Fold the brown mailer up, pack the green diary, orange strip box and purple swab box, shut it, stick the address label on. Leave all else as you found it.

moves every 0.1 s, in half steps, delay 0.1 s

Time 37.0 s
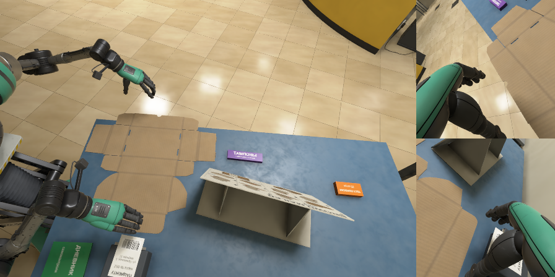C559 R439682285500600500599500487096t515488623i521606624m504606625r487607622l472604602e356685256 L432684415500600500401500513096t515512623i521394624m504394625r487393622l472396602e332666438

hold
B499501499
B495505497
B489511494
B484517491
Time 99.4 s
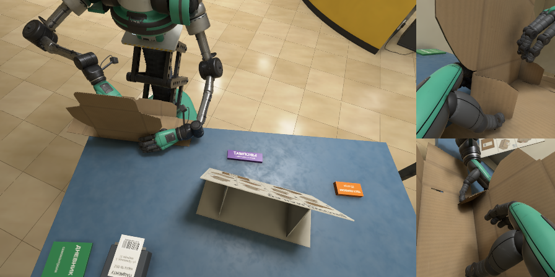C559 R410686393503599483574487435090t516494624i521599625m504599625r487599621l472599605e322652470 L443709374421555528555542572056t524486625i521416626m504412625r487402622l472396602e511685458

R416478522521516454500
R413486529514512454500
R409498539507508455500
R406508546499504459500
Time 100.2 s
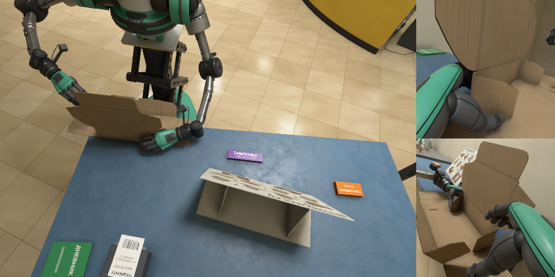C559 R375685410557581487550453428090t515495624i521599625m504600625r487600621l472599605e306645511 L443709374421555528555542572056t524486625i521416626m504412625r487402622l472396602e511685458

R433568553480498475500e508518549
R446568549477502478500e522548552
R462568547473510482500e537574563
R477564540468520489500e554586574
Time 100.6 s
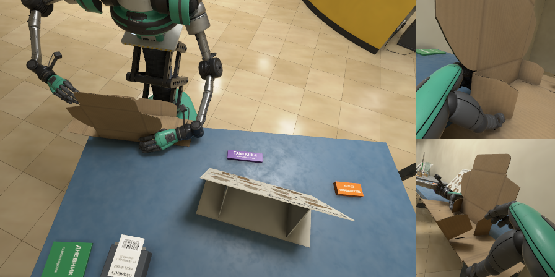C559 R362697420570567475540434437090t515495624i521599625m504600625r487600621l472599605e310653523 L443709374421555528555542572056t524486625i521416626m504412625r487402622l472396602e511684458

R490560535464528492500e572590579
R501554529463536496500
R509552525462540498500
R513552520462542498500
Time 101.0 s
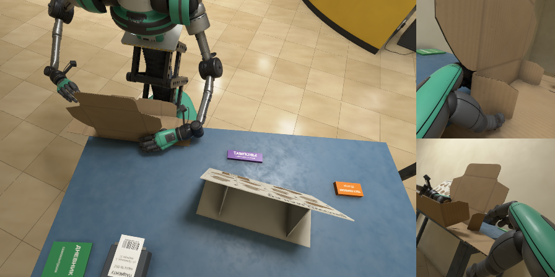C559 R360708426564552444524417450090t515495624i521599625m504600625r487600621l472599605e328671539 L443709374421555528555542572056t524486625i521416626m504412625r487402622l472396602e511685458

R515554517464544498500
R520558510468546500500
R522562505473548502500
R526566495478552502500e630548483
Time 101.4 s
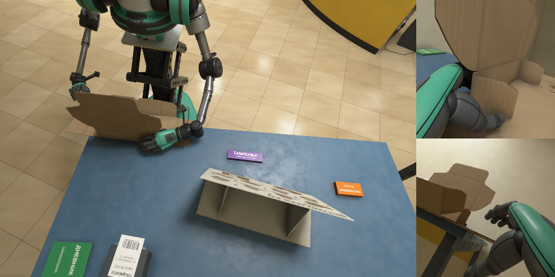C559 R362719428540533415509406468090t515495624i521599625m504600625r487600621l472599605e357686544 L443709374421555528555542572056t524486625i521416626m504412625r487402622l472396602e511685458

R524564484481550503500e621540463
R516550466488538504500e605534443
R506526453493524501500e577524438
R497496449e541514456
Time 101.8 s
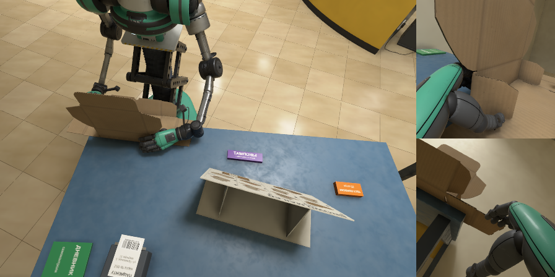C559 R365730423511522403503402478090t515495624i521599625m504600625r487600621l472599605e379693534 L443709374421555528555542572056t524486625i521416626m504412625r487402622l472396602e511684458

R491470459504496500500e515504484
R487450480508484501500e495496513
R487440495512476503500e468490532
R491444501514470503500e436488535
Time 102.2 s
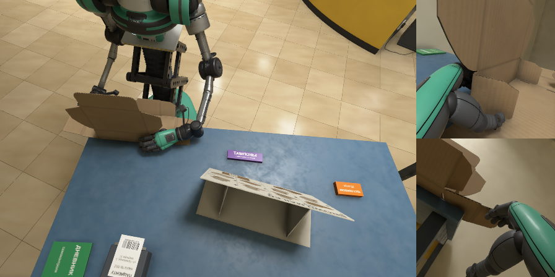C559 R363723416515525404504403475090t515495624i521599625m504599626r487600621l472599605e378693534 L442709374421554528554542573056t524485625i521417626m504412625r487402622l472396602e511685458

R496450498514466502500
R499454497516464502500e419486515
R503454497517464505500e426484507
R507452494517466505500
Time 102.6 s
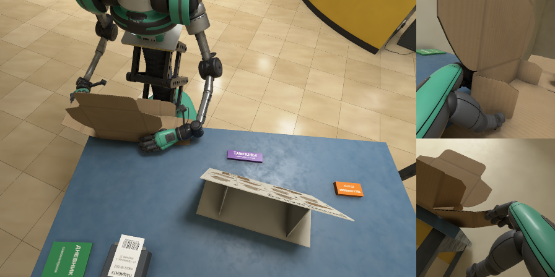C559 R364713416538536415514407466089t515495624i521598626m504599625r487600621l472599605e361690538 L442709374421554527554542573056t524485625i521417626m504412625r487402622l472396602e511685458

R512452492519468506500
R519452490521468506500i501503499
R524452488523472507500
R530454489525478508500e405452479
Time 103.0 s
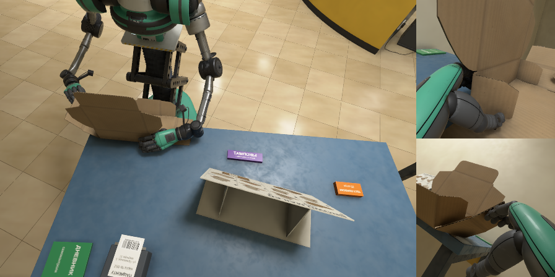C559 R368703415554550432527414457089t515495624i521597626m504599625r487600621l472599605e342683536 L442709374421554528554542573056t524485625i521417626m504412625r487402622l472396602e511685458

R539456490529486508500i500504500
R548460487532496506500
R552466489530502506500
R544476492524504505500
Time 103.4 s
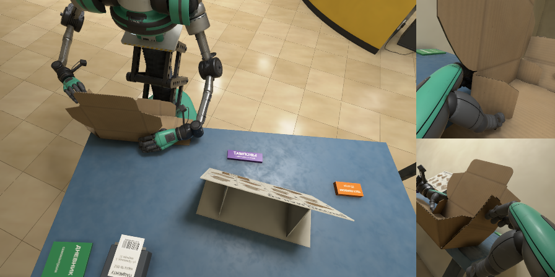C559 R377695413555566449535426442091t515495624i521601626m504599625r487600621l472599605e322669530 L442709374421555528554542573056t524485625i521417626m504412625r487402622l472396602e511685458

R536482495520506504500i501500499
R537484493516506502500
R531486493514506503500
R514490497509504504500
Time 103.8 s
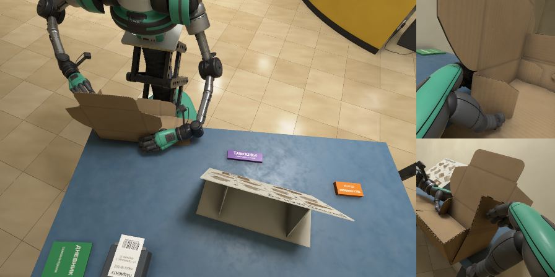C559 R385692412552574457534436431090t515495624i521599625m504599625r487600621l472599605e309653518 L442709374421555528554542573056t524485625i521417626m504412625r487402622l472396602e511685458

R502496501504502502500
hold
Ri501500500
hold
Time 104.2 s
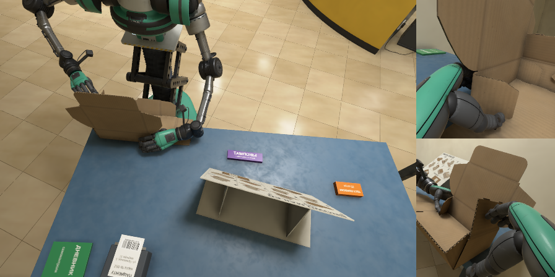C559 R386691413550576458534439429090t515495624i521600625m504599625r487600621l472599605e308649517 L442709374421555528554542573056t524485625i521417626m504412625r487402622l472396602e511685458

Re505510504
Re509520510
Ri501500501e512526513
Re517532516
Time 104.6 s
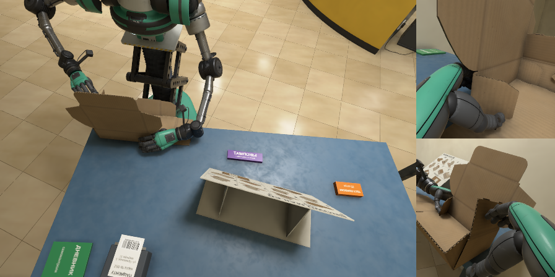C559 R386691413550576458534438429090t515495624i521600625m504599625r487600621l472599605e309651518 L442709374421555528554542573056t524485625i521417626m504412625r487402622l472396602e511685458

Re524542521
Re534556527
R501502498e544566529
Re555572529
